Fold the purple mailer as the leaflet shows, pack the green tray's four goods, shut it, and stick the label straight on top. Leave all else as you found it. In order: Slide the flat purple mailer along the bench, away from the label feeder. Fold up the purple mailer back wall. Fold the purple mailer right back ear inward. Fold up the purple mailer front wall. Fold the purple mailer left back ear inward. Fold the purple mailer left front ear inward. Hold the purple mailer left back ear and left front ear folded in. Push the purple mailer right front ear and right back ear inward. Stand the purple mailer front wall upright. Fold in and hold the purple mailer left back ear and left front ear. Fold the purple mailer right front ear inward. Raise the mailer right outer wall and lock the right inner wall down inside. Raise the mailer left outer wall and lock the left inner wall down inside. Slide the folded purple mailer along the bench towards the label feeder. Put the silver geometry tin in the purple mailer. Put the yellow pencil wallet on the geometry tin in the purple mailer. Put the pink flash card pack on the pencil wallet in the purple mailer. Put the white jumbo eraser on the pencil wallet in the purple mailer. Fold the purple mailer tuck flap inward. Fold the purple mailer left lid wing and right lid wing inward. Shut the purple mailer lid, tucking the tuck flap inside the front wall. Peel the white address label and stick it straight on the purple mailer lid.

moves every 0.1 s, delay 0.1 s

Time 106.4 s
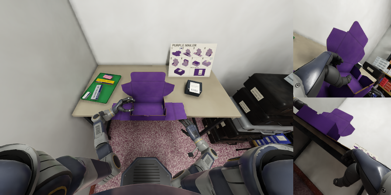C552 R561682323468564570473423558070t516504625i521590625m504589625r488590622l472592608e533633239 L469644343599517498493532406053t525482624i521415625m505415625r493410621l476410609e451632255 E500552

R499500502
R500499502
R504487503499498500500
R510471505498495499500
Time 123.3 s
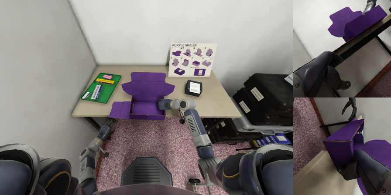C552 R527657353510576564401514498003t516542622i520562624m503560624r488559620l473564609e564631252 L432685322531567568474575439070t515495624i521411625m504411625r488410621l473412609e443631221 E500552

R495516502498509506500t502518492i500493498m501494498
R496518502497507505500t502514494i500496499m501496499r500500501
R498521501497502502500t502512496i500498500
R499522500497497500500t502511496i500499500m500497499
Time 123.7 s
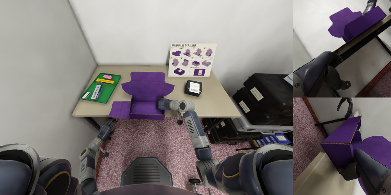C552 R526658354510577563400507507005t514541622i520560623m504560624r488560621l473564609e561632251 L432685323531566568474575439070t515495624i521411625m504411625r488410621l473412609e443631222 E500552

R498519499497495498500t504510497i500499500
R498518498498494497500t504509498i501500500m500498500
R498517498499493497500t505509498i500501500r500499500
R499516498t505509498l499501500
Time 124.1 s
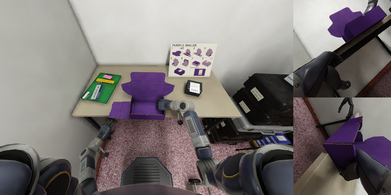C552 R526660353508578562400509501006t511539623i521561624m504559624r488559621l473564609e564632252 L432685322531567568474575439070t515495624i521411625m504411625r488410621l473412609e443631222 E500552

R499515498500497499500
Rt505508498r500499500
R499515499
L500500501
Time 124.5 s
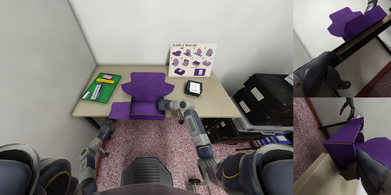C552 R526660353507579561400510499007t511539623i520561623m504559624r488558621l472565609e564631253 L432685322531567568474575439070t515495624i521411625m504411625r488410621l473412609e444631221 E500552

Rm500499500 L496496504501502500500
L492490506503503500500
L491477505502504500500
L491464504500505501500e496499496
